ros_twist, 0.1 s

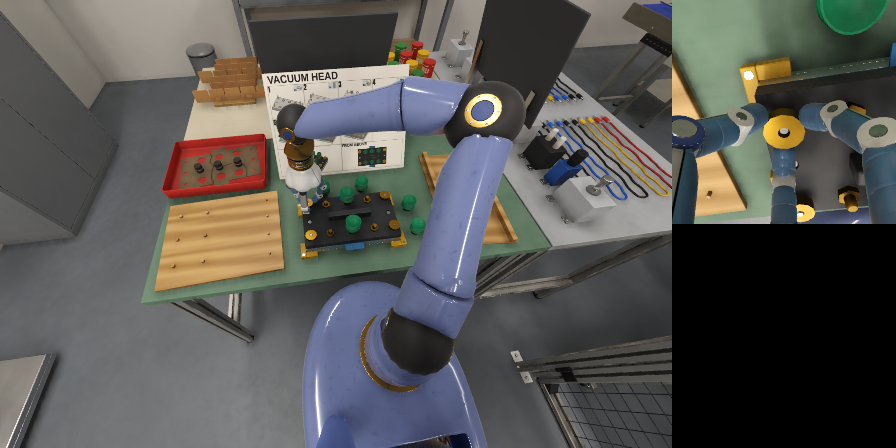R 455 154 66, 0 0 -100, -63 -77 0, 27, tips 0 -21 146, 18 11 147, -19 11 147. Base. Head -9 57. Camera 9 141 636, 53 -8 -84, -15 -99 0

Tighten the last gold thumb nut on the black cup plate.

twist: {linear: {x: 0.000, y: 0.000, z: 0.000}, angular: {x: 0.00, y: 0.00, z: 0.00}}
gripper: {position: 0.011}
thumb: {thumb_x: 0.000, thumb_y: 0.016, thumb_z: -0.013}
index: {index_x: -0.030, index_y: -0.014, index_z: -0.022}
middle: {middle_x: 0.058, middle_y: -0.034, middle_z: -0.022}
cmd_vel: {linear: {x: 0.000, y: 0.000}, angular: {z: 0.00}}
head: {pan: 0.00, tilt: 0.00}
